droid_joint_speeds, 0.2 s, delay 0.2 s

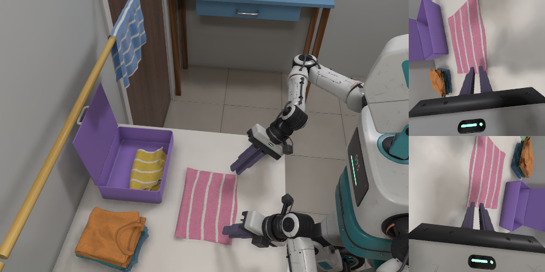R joints 75 52 -78 137 47 -77 -9, 460 -110 45, 62 26 -74, 77 0 64, 14. L joints 61 51 -62 137 -134 82 162, 463 124 45, 62 -26 -74, -77 0 -64, 14. Torso joints 207. Base. Camera 466 662 1054, 9 -66 -74, -99 -13 0

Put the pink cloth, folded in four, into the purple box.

[0.22, -0.18, 0.13, -0.13, 0.47, -0.31, 0.03, 0.89, 0.26, -0.19, 0.10, -0.12, 0.41, 0.36, 0.02, 0.89, 0.000, 0.000, 0.000, 0.00]
